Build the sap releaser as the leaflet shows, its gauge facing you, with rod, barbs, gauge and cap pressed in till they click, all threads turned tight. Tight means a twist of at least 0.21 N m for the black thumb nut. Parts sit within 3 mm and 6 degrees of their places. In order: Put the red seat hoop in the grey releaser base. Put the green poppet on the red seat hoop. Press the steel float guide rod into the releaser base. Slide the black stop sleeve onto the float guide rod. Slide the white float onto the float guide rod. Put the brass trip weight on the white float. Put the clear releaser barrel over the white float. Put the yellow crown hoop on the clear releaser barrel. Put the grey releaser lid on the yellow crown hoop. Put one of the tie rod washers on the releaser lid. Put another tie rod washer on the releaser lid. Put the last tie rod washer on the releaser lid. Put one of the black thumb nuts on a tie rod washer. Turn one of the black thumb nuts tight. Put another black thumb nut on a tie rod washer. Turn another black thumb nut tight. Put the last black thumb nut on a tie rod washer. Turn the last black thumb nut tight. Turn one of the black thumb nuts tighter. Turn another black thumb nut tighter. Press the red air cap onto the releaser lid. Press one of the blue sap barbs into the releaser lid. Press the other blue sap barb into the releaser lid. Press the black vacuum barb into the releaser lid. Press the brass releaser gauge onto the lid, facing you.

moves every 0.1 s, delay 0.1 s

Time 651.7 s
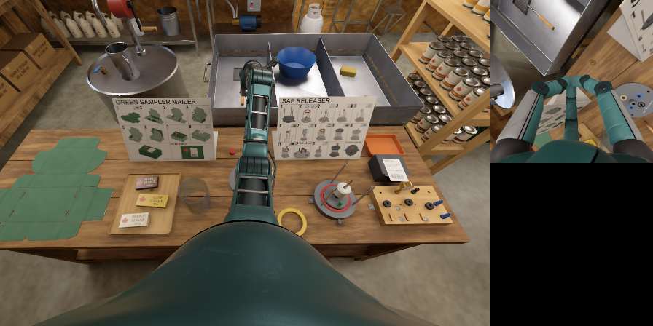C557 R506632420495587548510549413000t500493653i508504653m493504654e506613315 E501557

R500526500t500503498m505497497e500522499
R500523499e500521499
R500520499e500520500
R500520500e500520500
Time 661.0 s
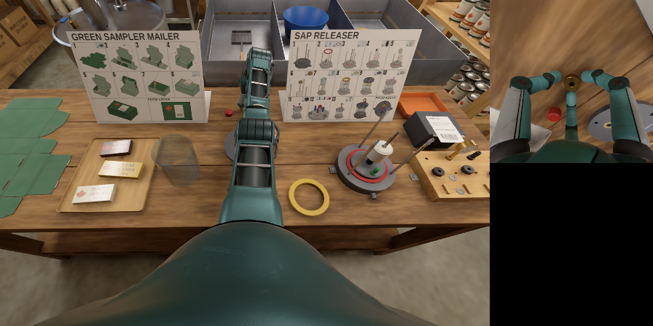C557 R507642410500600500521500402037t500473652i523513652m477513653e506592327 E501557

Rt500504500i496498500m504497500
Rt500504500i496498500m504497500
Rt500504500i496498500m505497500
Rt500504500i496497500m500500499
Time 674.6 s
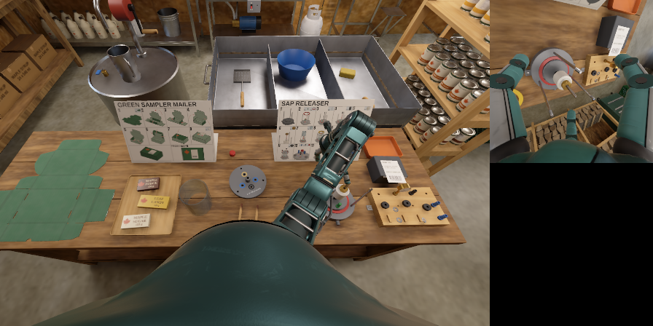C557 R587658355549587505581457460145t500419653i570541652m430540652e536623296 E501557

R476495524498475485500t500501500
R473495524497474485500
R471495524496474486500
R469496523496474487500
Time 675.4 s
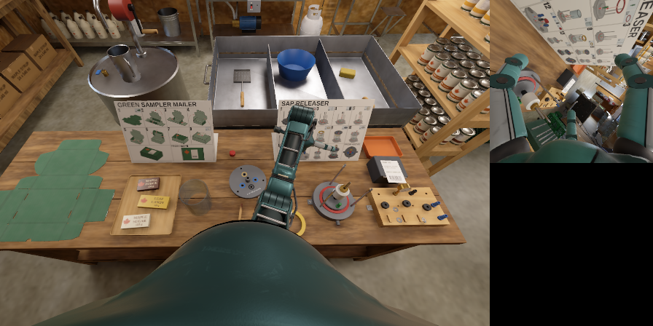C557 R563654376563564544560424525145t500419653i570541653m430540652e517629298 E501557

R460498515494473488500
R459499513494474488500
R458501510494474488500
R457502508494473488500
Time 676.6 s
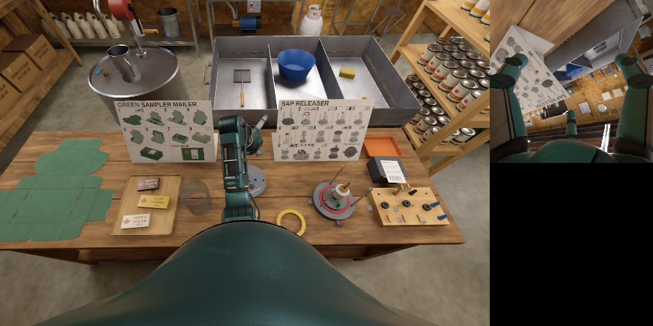C557 R506656385514562577455434561145t500419653i570541653m430540652e496636291 E501557

R460509485491474488500
R461509483491474488500
R463510481490475489500
R465510479490475489500
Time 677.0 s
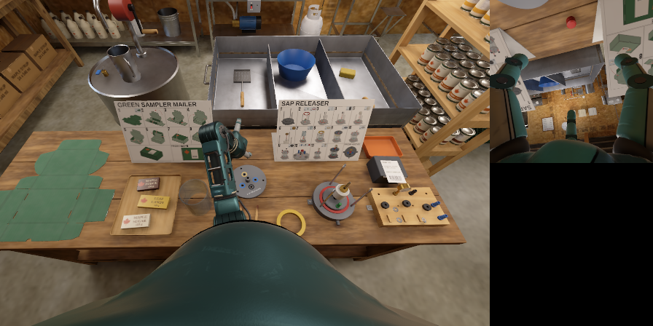C557 R488660379497571571424453544145t500419653i570541653m430540652e490637287 E501557

R467510478490474488500
R469510476489474488500
R471510475489475488500
R473510474489475489500
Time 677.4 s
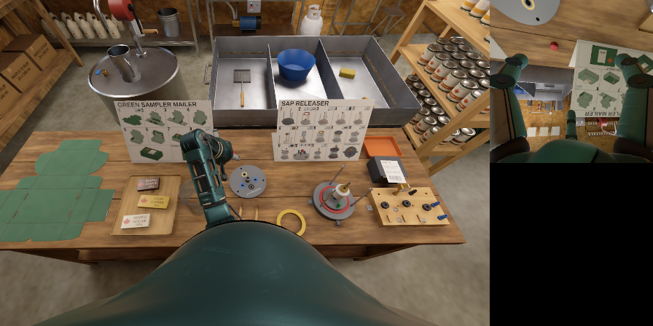C557 R473665369486582555405473516145t500419653i570541653m430540652e486639283 E501557

R476509473489475489500
R478508472489475488500
R480508472489475488500
R481508472489475489500
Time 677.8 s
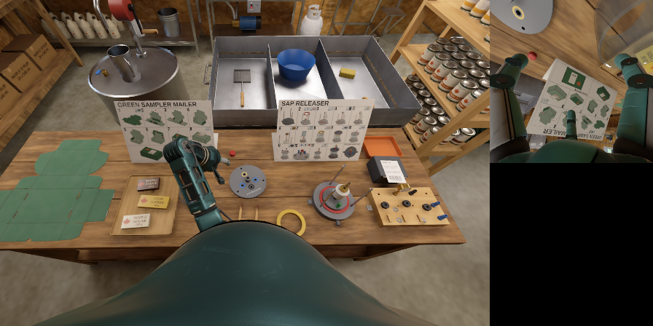C557 R462669356485593535402490483145t500419653i570541653m430540652e482639279 E501557

R483507473489476489500
R486506475489477490500
R488505477489479491500
R490504481491483493500
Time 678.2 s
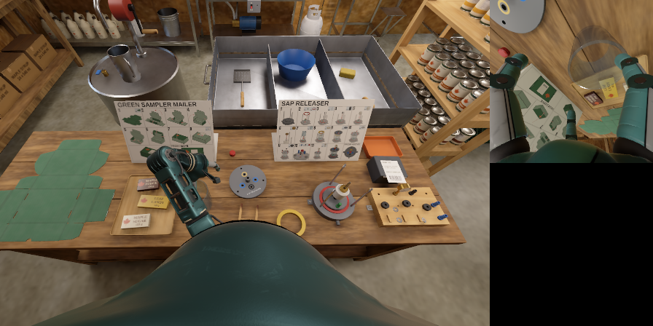C557 R455672344492599515414500449145t500419653i570541653m430540652e480640276 E501557

R492503486493486495500
R495502489494489496500
R496501491496491497500
R498500495498495499500
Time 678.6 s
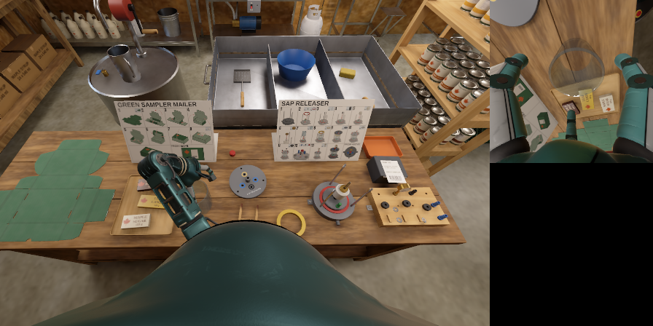C557 R452674337499600502427501431145t500419653i570541653m430540652e478640275 E501557

hold
hold
R499508501
R497516501
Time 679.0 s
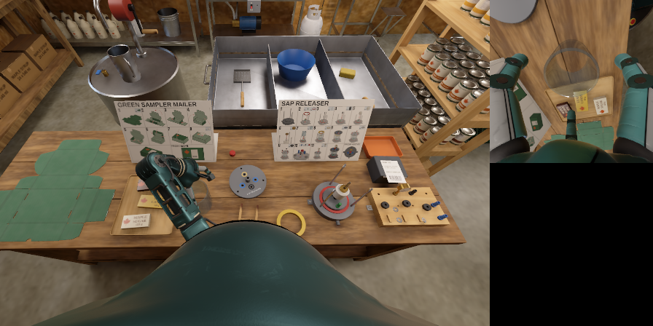C557 R451674335500600500431500428145t500419653i570541653m430540652e478640275 E501557

R497522500
R498525500
R499524500500500500500
R500520500
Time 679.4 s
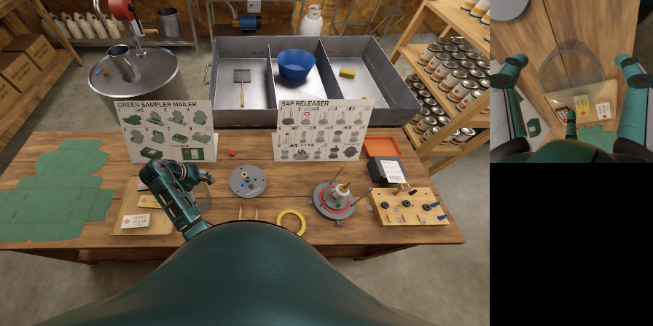C557 R450683336500600500430500428145t500419653i570541653m430540652e478641273 E501557

R500516500
R500512500
R500506500
hold
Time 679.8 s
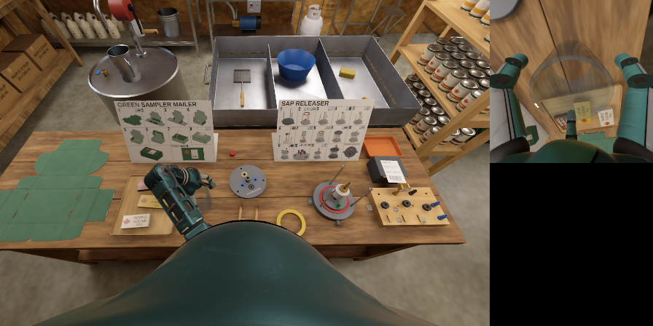C557 R450690336500600500430500428145t500419653i570541653m430540652e479641272 E501557

hold
Rt500503500i498499500m503498500
Rt500505500i496498500m505497500
Ri496498500m505497500
Rt500503500i496498500m505497500
Rt500502500i496498500m505497500
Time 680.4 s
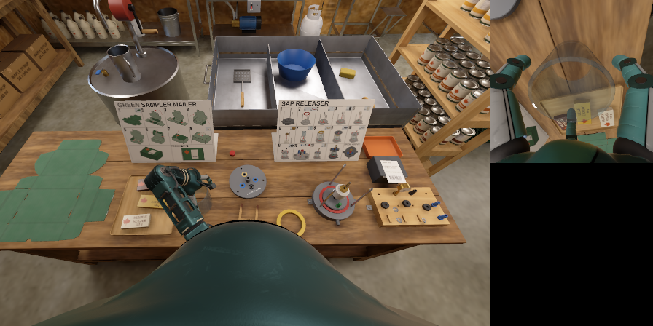C557 R450690336500600500430500428135t500424653i566538653m436537652e479641272 E501557

Rt500502500i496498500m505497500
Rt500503500i497498500m505497500
Rt500503500i497498500m505497500
Rt500503500i496498500m505497500
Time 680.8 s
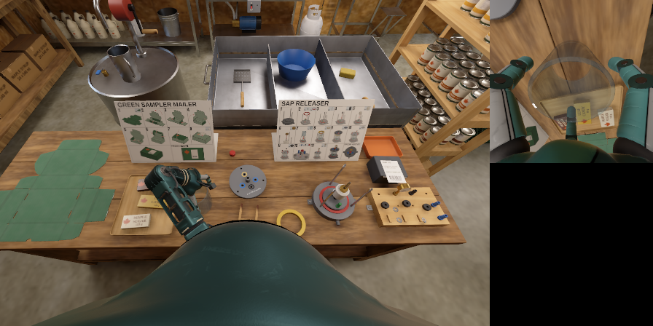C557 R450690336500600500430500428124t500428653i562536653m442534652e479641272 E501557

Rt500504500m505497501
Rt500504500i496498500m505497501
Rt500504500i496498500m501500500
Rt500504500i496498500
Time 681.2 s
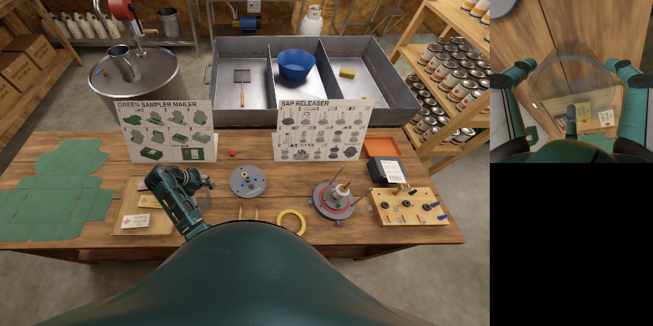C557 R450690336500600500430500428114t500432653i557533653m446531653e479641272 E501557

Rt500504500i496498500
Rt500504500i496498500
Rt500501500i501500500
Rt500507500i489494500m512493500
Rt500517500i477487499m524486499
Rt500525499i468482496m532482496
hold
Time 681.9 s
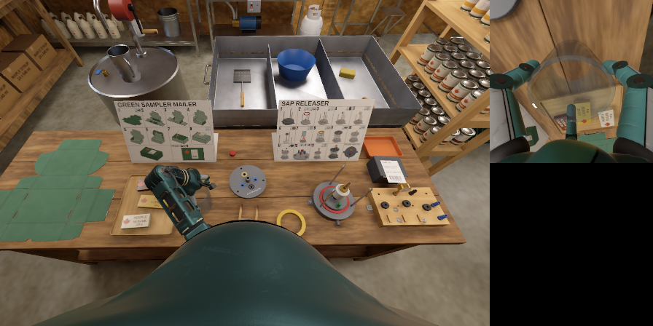C557 R450690336500600500430500428107t500437653i553531653m447530652e479641272 E501557

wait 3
R502491501
R506482502500501500500
R518479504500503500500
R532479507500505500500
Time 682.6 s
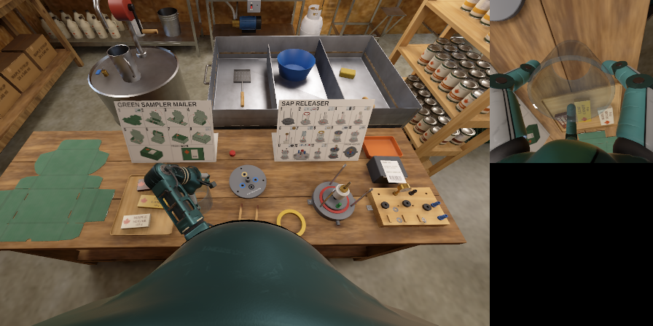C557 R451687336500600500430500429107t500438653i553531653m447530652e479641273 E501557

R545479509500507500500
R553477511500508500500
R556477511500509500500
R557476511500509499500
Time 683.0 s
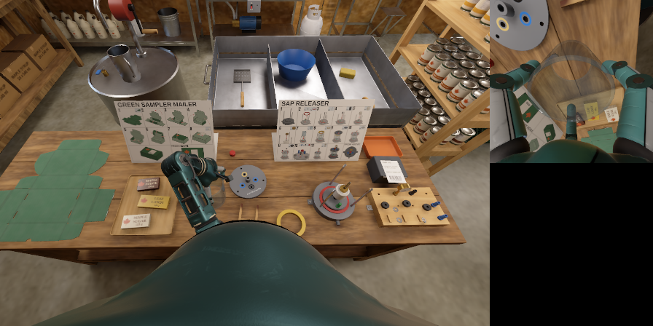C557 R469678340500600500424500435107t500438653i553531653m447530652e485642274 E501557

R557476510499509499500
R557475509500509499500
R557476508500509499500
R558476506500509499500
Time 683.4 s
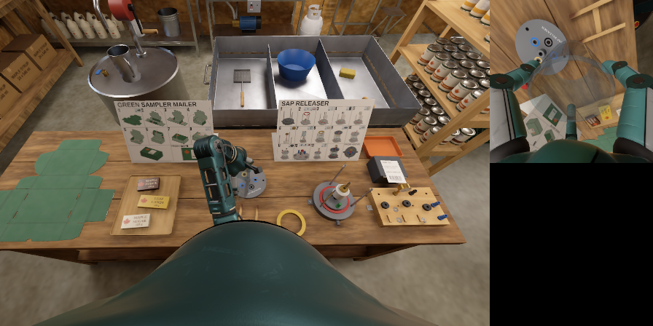C557 R494668344500600500416500446107t500438653i553531653m447530652e493641278 E501557

R558475505500509500500
R558475504500509500500
R558475502500509499500
R558476500500509499500
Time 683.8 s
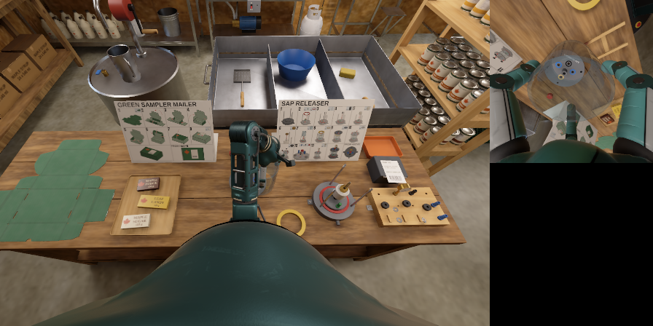C557 R519657346499600500409499458107t500438653i553531653m447530652e501638286 E501557

R558476498500509499500
R558475496500509499500
R557475495500509499500
R557476494500509499500
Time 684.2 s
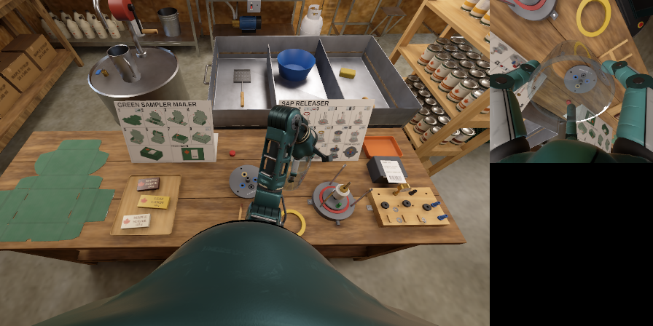C557 R544647345500600500404500471107t500438653i553531653m447530652e514633293 E501557

R558477492500509499500
R558478491500509500500
R558481490500509500500
R557486490500509499500
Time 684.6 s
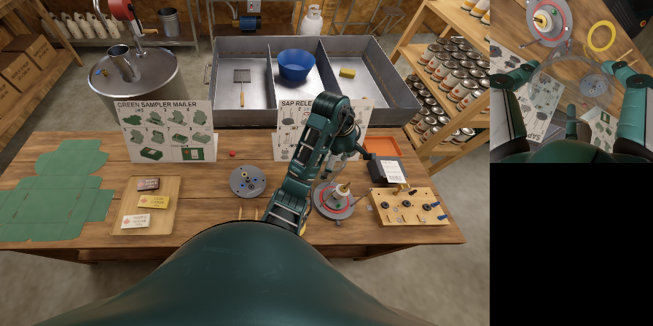C557 R569638342499600499401499484107t500438653i553531653m447530652e529625298 E501557

R551495490501508499500
R543504491501507499500
R530513494500505499500
R519520496500503499500
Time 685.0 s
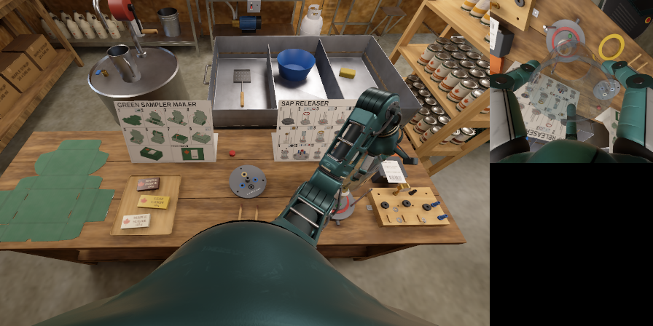C557 R591635338499600500400499496107t500438653i553531653m447530652e541618297 E501557

R508528499
R502535500
R499539500
R498539500
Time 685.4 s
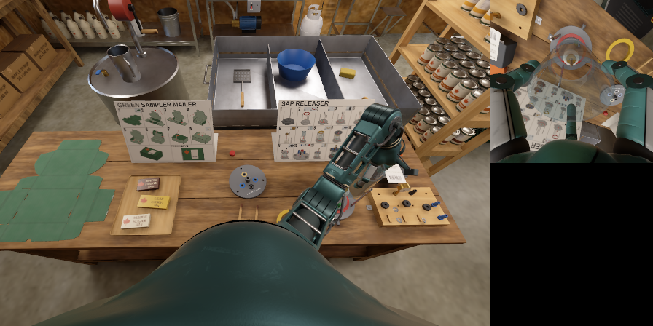C557 R597647337500600500400500499107t500438653i553531653m447530652e541621294 E501557

R499539500
R500538500
R500537499
R499533499
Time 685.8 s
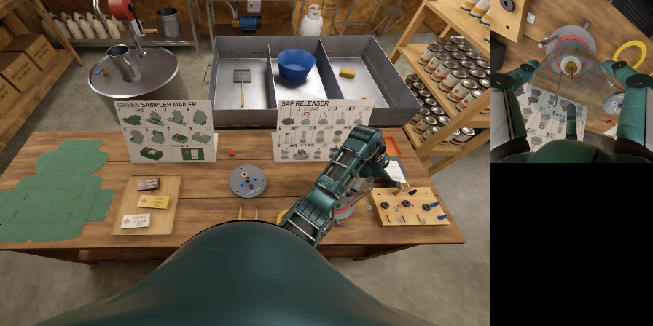C557 R597665337500600500400500499107t500438653i553531653m447530652e538626290 E501557

R499525500
R500517500
R500508500
hold
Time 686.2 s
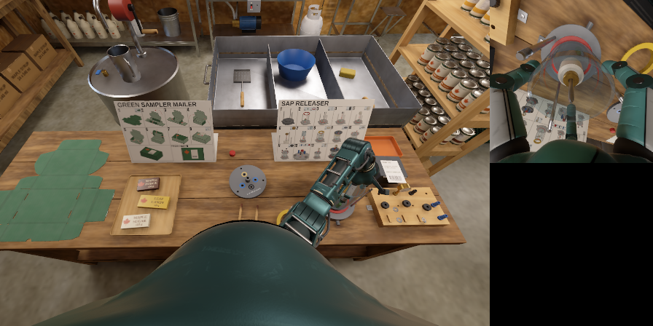C557 R597677337500600500400500499107t500438653i553531653m447530652e536628288 E501557

hold
hold
hold
R499500500500500499500
R499502500
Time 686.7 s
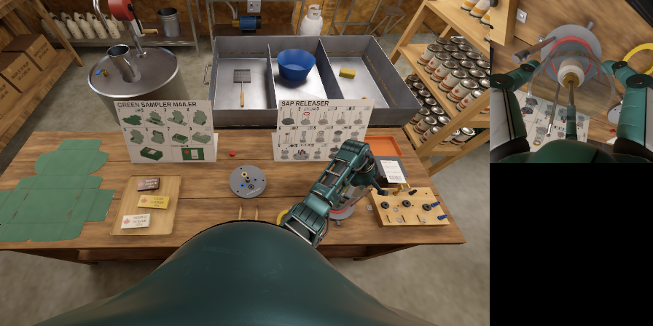C557 R597677337500600500400500499107t500438653i553531653m447530652e536628288 E501557

hold
hold
R500501500
R500503500
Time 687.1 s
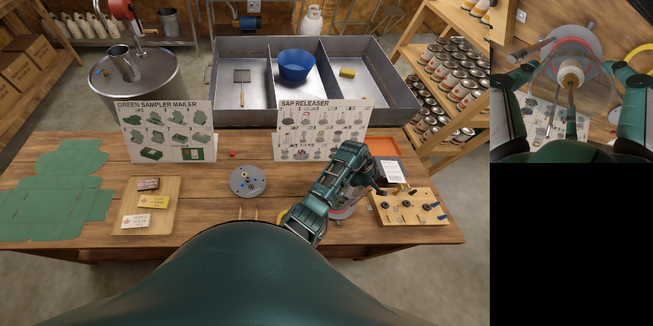C557 R597678337501600500400501499107t500438653i553531653m447530652e535629288 E501557

R500503500
R500503500
R500503500
R500504500
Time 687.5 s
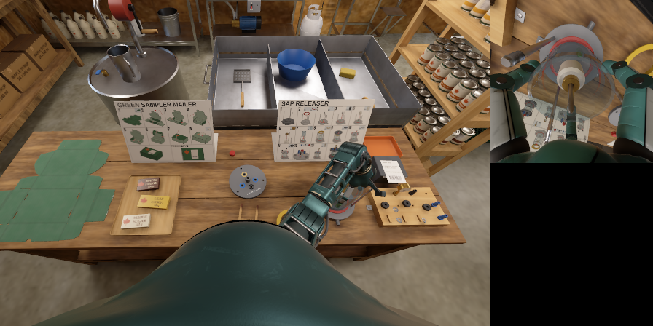C557 R597680337501600500400501499106t500438653i553531653m447530652e535629288 E501557

R500504500
R500503499
R500501500
hold
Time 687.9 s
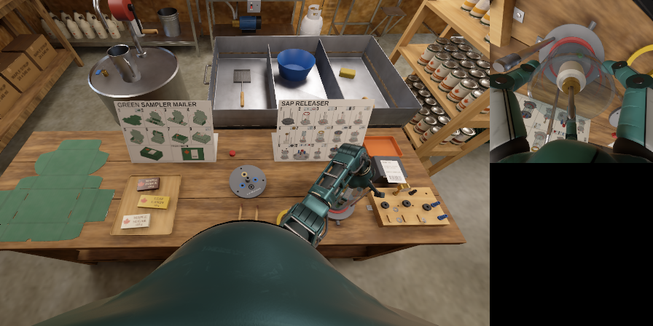C557 R597682337501600500400501499106t500438653i553531653m447530652e536629288 E501557

hold
R499500500
Rt500518499i477486498m523486498
Rt500506500i492495500m508495500
Rt500499500i501500500m499500500
Rt500499500i501501500
Rt500499500i501501500m499501500
Rt500498500i502501500m498501500
Rt500495500i505503500m495503500
Rt500491500i508505500m492505500
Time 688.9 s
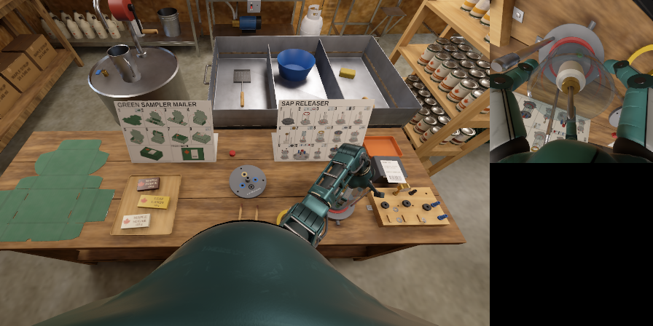C557 R597682337501600500400501499114t500434653i556532653m444532652e535629288 E501557

Rt500493500
Rt500497500
hold
hold
hold
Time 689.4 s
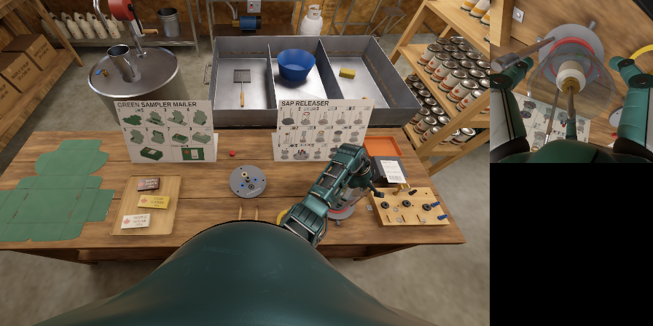C557 R597682337501600500400501499130t500427653i563537653m437536652e535629288 E501557

hold
R500489500
R500478500
R500469500
R499466499t500498500i502501500m498501500
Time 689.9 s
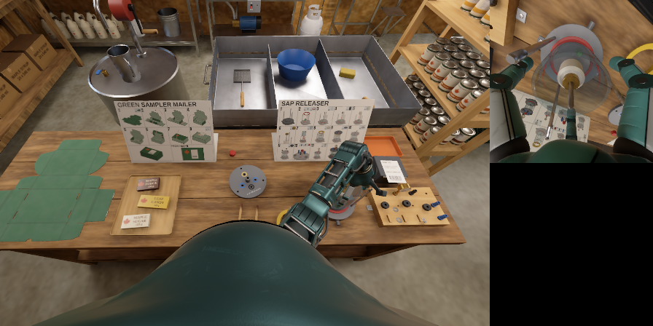C557 R597677337501600500400501499130t500427653i563537653m437536652e536629288 E501557

R496469498t500493500i507504500m493504500
R490475495499499500500t500493500
R478482489499498500500
R467489483499497501500
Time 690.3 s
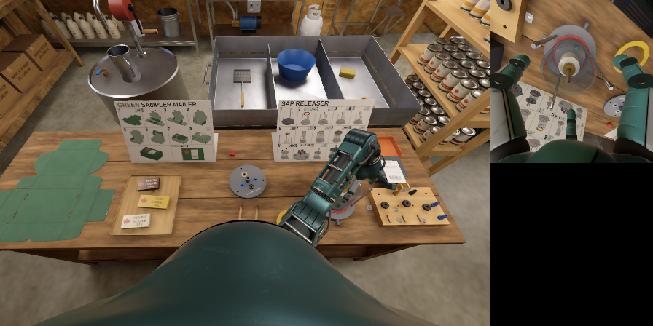C557 R595664336501600500400501499143t500420653i569540653m431540652e536628289 E501557

R456496479500496501500
R450502475500495501500
R447506473499495501500
R449507475499495501500
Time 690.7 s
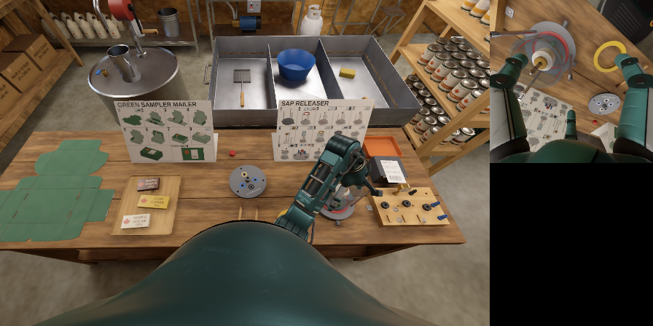C557 R577661328501600500400501493146t500419653i570541653m430541652e525637280 E501557

R454508478500496501500
R461511480500497501500
R470518485499497501500
R479526489
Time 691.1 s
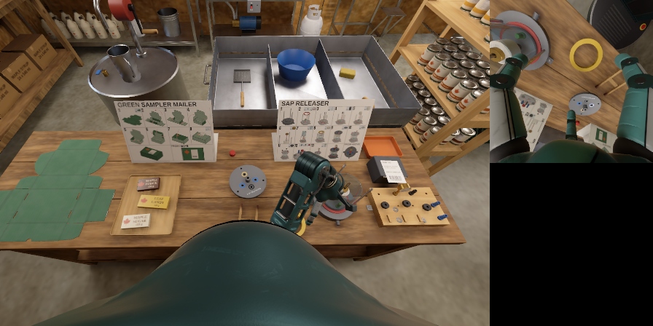C557 R558665318501600500401501487146t500419653i570541653m430541652e512644268 E501557

R486536493499498501500
R490543495
R493547497
R495547497
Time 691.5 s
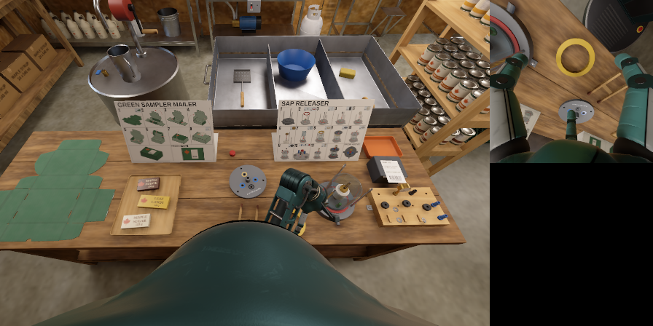C557 R550679314500600499401500484146t500419653i570541653m430541652e506647258 E501557

R495541497501499500500
R496534498
R498524499
R499517499
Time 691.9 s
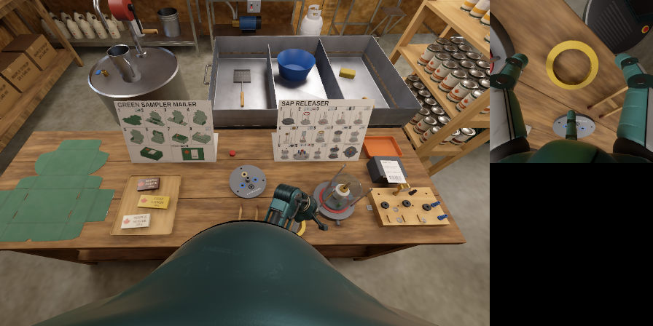C557 R548697313500600499401500483146t500419653i570541653m430541652e503648252 E501557

R500509500
R500502500
hold
hold
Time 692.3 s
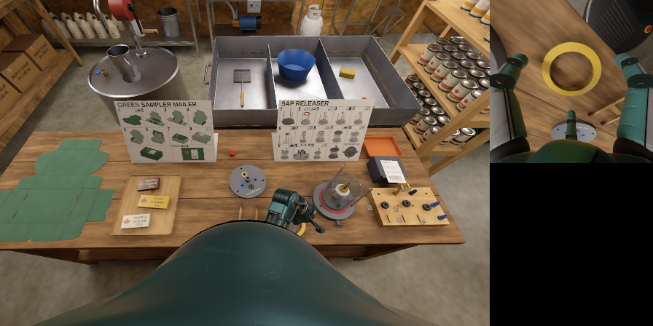C557 R548702313500600500401500483146t500419653i570541653m430541652e502648251 E501557

R500507500
R500514499
R500517499
R500517500
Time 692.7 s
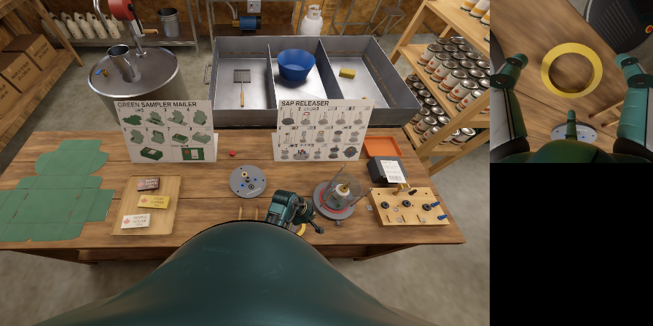C557 R548705313500600500401500483146t500419653i570541653m430541652e502648251 E501557

R500514500
R500510500
R500506500
hold
